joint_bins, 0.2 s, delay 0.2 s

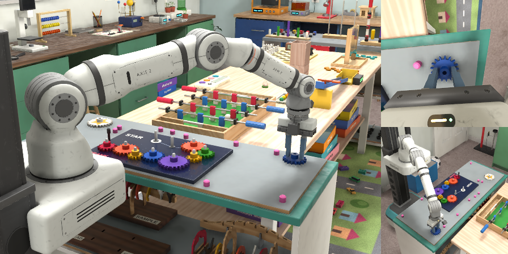R joints 29 74 45 0 61 -29, 707 -358 36, 0 0 -100, 0 -100 0, 33. Torso joints 535. Base. Camera -703 -770 637, 82 46 -34, 49 -87 0

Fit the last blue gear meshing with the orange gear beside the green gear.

128 128 128 128 128 128 0 128 128 128 128
